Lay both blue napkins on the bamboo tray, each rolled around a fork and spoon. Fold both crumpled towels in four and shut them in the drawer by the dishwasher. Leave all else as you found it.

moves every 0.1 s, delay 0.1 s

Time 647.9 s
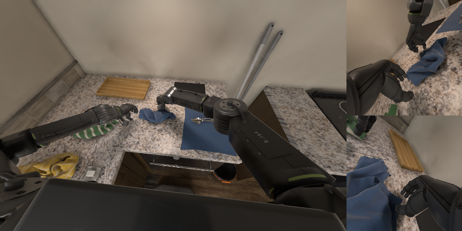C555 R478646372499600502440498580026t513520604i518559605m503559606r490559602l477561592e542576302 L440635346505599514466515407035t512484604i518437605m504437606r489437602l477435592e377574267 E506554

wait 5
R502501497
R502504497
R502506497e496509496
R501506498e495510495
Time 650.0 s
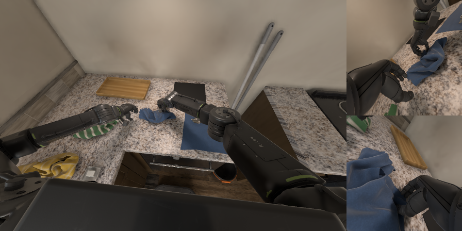C555 R478653371499600502440498580026t513520604i518559605m503559606r490559602l477561592e539582299 L440635346505599514466515407035t512484604i518437605m504437606r489437602l477435592e377574267 E506554

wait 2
R501500498
R501501498
R501502498
R501502498
hold
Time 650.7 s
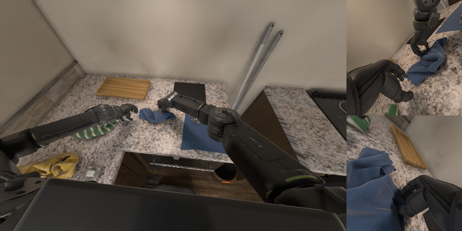C555 R478653371499600502440498580026t513520604i518559605m503559606r490559602l477561592e538583299 L440635346505599514466515407035t512484604i518437605m504437606r489437602l477435592e377574267 E506554

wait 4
Rt500501501m500500499
hold
hold
hold
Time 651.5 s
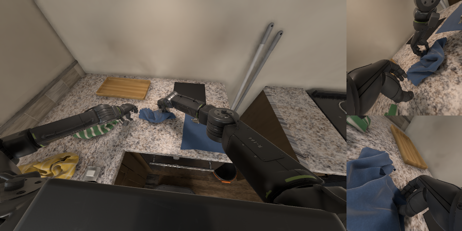C555 R478653372499600501440498580026t512520605i518559605m503558605r490559602l477561592e537583299 L440635346505599514466515407035t512484604i518437605m504437606r489437602l477435592e377575268 E506554

Rm500500501
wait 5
Rt500501500i500499500m500499500r500499500l500499500
Ri500498500l500498500
Rt500503500i500499500l500499500
R502501498t500504499i500499500m500499500r500495500l500495500
Rt501514497i500494499m500496499r500494500l500494500
R501502499t503526491i500488497m500493498
R501501499501500501500t504533484i499483494m500490496r500497500
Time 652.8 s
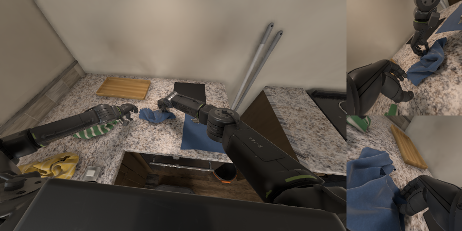C555 R478654372499600501440498580020t512524604i518556605m503557605r490555602l477556592e538583299 L440635346505599514466515407035t512484604i518437605m504437606r489437602l477435592e377575268 E506554

R501501498i499486494m500491497r500497500l500497500
R501500497501500501500t502516491r500497500l500497500
R501501497502500501500t503515492r500497500l500497500
Ri500487495
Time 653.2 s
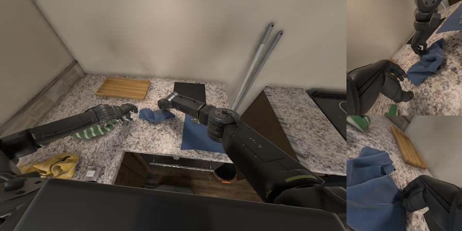C555 R478654372498600502440497580000t513541599i517550603m503548603r490550602l477552592e538583299 L440634346505599514466515407035t512484604i518437605m504437606r489437602l477435592e377574268 E506554

R502501498502500501500t503516491i500485495m501495499r500498500l500498500
Rt503517491r500498500
R502502498501500501500t504518489i500484494m501494498l500498500
R502502498501500501500t504519488i500483493r500498500
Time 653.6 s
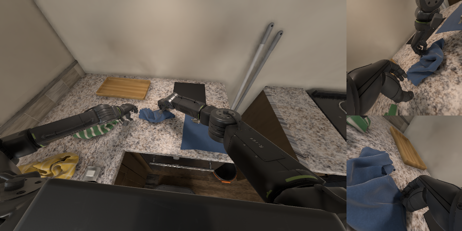C555 R478654372497600504440495580000t513541599i517550604m504548603r490548602l476550592e539583299 L440634346505599514466515407035t512484604i518437605m504437606r489437602l477435592e377574268 E506554

R501502498501500501500t504520488i500482493m500493497l500498500
R501502498
Rr500499500
Rt503520488r500498500l501499500
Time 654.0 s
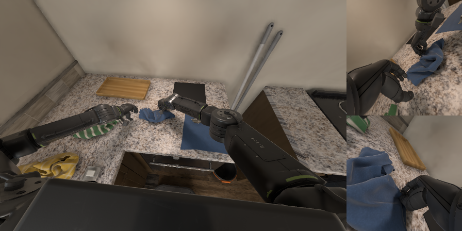C555 R478654372496600505440493580000t515542599i520550604m504546603r490546602l476548592e540584299 L440635346505599514466515407035t512484604i518437605m504437606r489437602l477435592e377575268 E506554

Rm500493498l501499500
R501502497500500500500
Rt502520487l500499500
Rt502521487i495482493m501494497r500499500l500499500
hold
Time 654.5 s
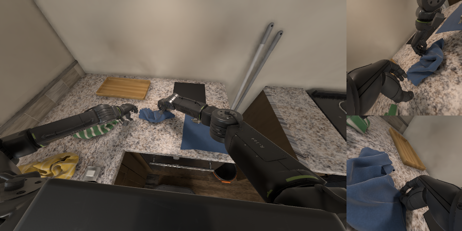C555 R478654372495600506440493580000t515543600i521549605m503545604r490544602l477546592e540584299 L440635346505599514466515407035t512484604i518437605m504437606r489437602l477435592e377574268 E506554

Ri496481492l500499500
Rt503522486m501493496r500499500l500499500
Ri498480491
Ri502479491l500499500
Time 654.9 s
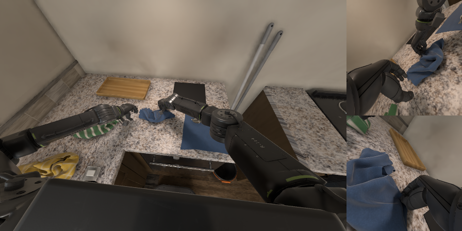C555 R478654372495600506440493579000t512543600i515551605m503546604r490543602l477545592e541584299 L440634346505599514466515407035t512484604i518437605m504437606r489437602l477435592e377575268 E506554

hold
hold
hold
hold
hold
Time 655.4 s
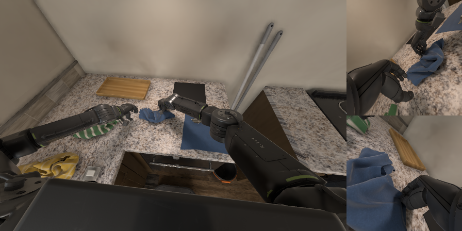C555 R478654372495600506440492579000t514543600i517551606m504546604r490543602l477544592e541584299 L440635346505599514466515407035t512484604i518437605m504437606r489437602l477435592e377575268 E506554

hold
R502497499 Lt501498500i500502500m500502500r501502500l500502500
R502491499 Lt501493499i500503499m500502499r501504500l500504500
R502483500 Lt500498500i500502500m500503500r500502500l500502500
R503478500 L502499500499501500500t500496500i500502500m500502500r500502500l500503500
R506479499501503500500 L504499504499503500500t501487497i500507499m500504499r500501500
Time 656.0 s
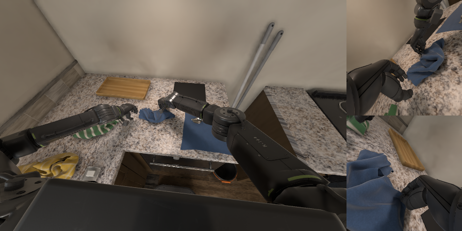C555 R478651372496600505440493580000t514543600i517551606m504546604r490543602l477544592e542583299 L440635346505599514466515407029t513481604i518439605m504440605r490440602l477438592e378574267 E506554

R511483498501506500500 L506501510498507501500t500499500i500501500m500501500
R518487497501511501500 L510503519498511502500t501488497i500507499m500505499
R523490497501515501500 L513504526497515502500t499506502i500498501m500499501e515503528
R527492497501518501500 L516504530496518502500
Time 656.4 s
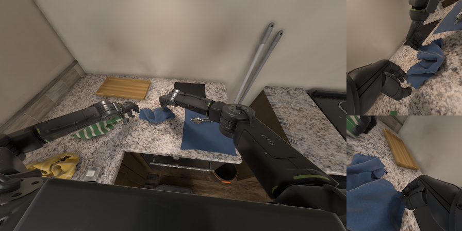C555 R482646372496600507446492584000t514543600i517551606m504546604r490543602l477544592e549580301 L442635350505599511458512410016t513472603i518444605m504443605r490441602l476440592e379575271 E506554

R528494496502519501500 L516504531496519502500
R527496496501519501500e520502497 L516505528497519502500
R526498495501518500500e516502497 L516506525498518502500
R525499494500518500500e513502497 L516508522498518502500
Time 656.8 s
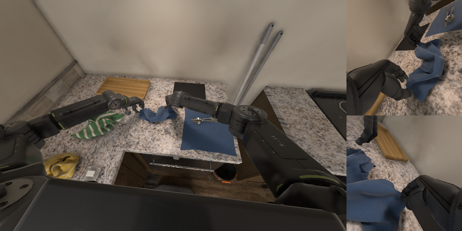C555 R491644371496600509466490593000t514543600i517551606m504546604r490543602l477544592e557581300 L447638360505600505439507421025t512479605i518442605m504441606r490441602l476440592e385576281 E506554

R524500493500518500500 L517510520498518503500
R523500492500517500500 L517510518498517502500
R521500493500515500500 L516510515499515502500
R517501494500512499500 L513508511499512502500
